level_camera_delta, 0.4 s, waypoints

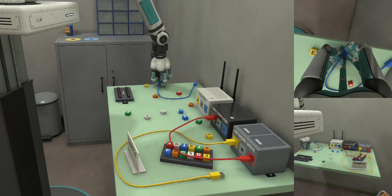R 77 453 1292, 5 98 20, 85 6 -52, 14, tips 0 -14 144, 22 -7 145, 9 12 144, -9 13 145, -14 -5 144. Base. Camera 472, 0 39 92, 100 -1 0

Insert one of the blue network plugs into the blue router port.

R499483493500503499486t500508496i484505492m493490493r509488492l514505492 B500500500
